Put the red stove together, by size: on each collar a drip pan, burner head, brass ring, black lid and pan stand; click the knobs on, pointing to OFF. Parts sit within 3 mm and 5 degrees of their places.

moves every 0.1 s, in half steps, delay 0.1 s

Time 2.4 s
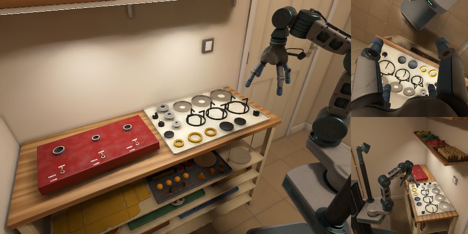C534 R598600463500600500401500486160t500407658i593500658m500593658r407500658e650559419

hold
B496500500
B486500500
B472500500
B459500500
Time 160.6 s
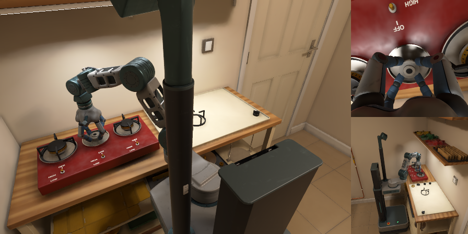C534 R399654444500600500413500550044t500468655i531500656m500531656r468500656e464569420

R500500500
hold
hold
hold
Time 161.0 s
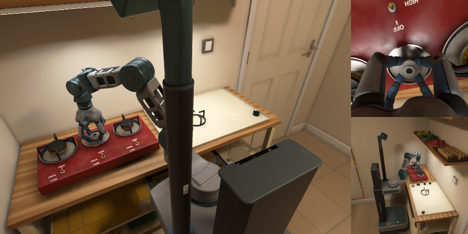C534 R399654444500600500413500550044t500468656i531500656m500531656r468500656e464569420

hold
Ri447501457r554501456
Rt500524489i460501476m500460475r540501476
Rt500506498i490500496m500489496r511500496
Rt500499500i501500500m500502500r498500500
Rt500497500i503500500m500504500r497500500
Rt500496500i504500500m500504500r496500500
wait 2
Rt500498501i504500501m500504501r497500501
Rt500497501i504500501m500505501r497500501
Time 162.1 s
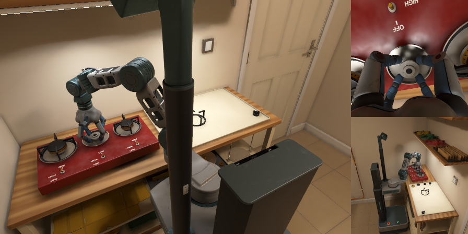C534 R399654444500600500413500550055t500462656i537500656m500536656r463500656e464569420

Ri504500501r497500501
Rr497500500
Rr498500500
Rt500499500i501500500m500501500
R502498499
R503482500
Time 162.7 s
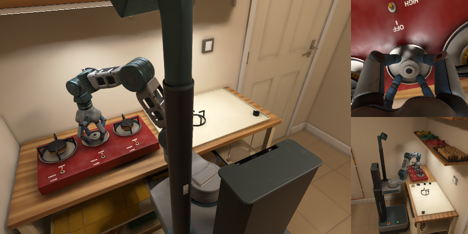C534 R399654444500600500413500550062t500459657i541500657m500541657r459500657e464569420

R506458501500498500500
R526438501500496500500
R551428502500496500500
R582436504500496500500
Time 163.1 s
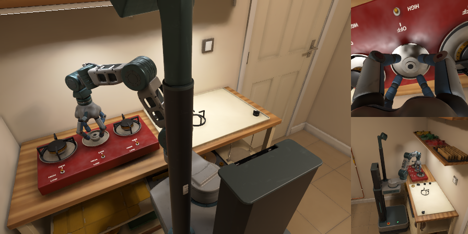C534 R401647444500600500412500548063t500459657i541500657m500541657r459500657e468567420

R605454504500496500500
R619474506499496498500
R625488507499494498500
R626502506499494498500
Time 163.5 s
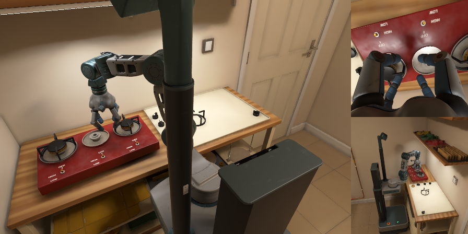C534 R421636445499600501411499546063t500459657i541500657m500541657r459500657e488561417

R628510505499496498500
R628516505499496498500
R626522506499494498500
R625526507499494498500
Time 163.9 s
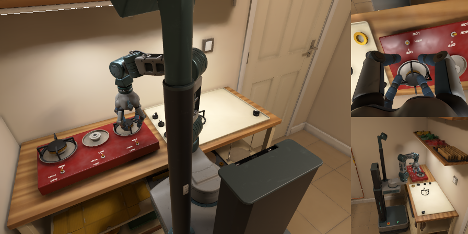C534 R444637446499600500410499543063t500459657i541500657m500541657r459500657e511560412

R624530506499496498500
R622534507499496498500
R619538506500496497500
R611542505500496497500e567512473
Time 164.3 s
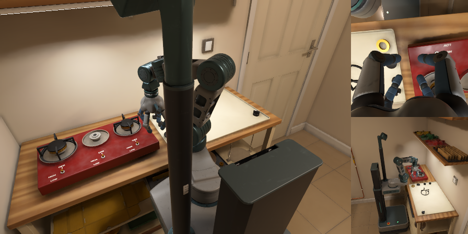C534 R470643447499600500408499540063t500459657i541500657m500541657r459500657e531563405

R598544505499496498500e562504486
R578546505499496498500e550496500
R557546503e535490514
R531540502e519484523
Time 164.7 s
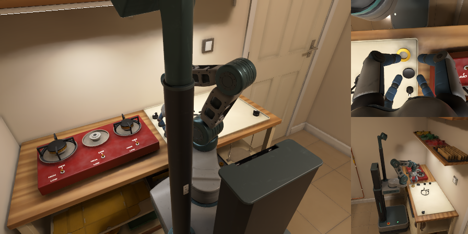C534 R494653448499600500407499536063t500459657i541500657m500541657r459500657e544565401

R513532500e506486525
R503520500e500492517
R497508500500498500500
hold
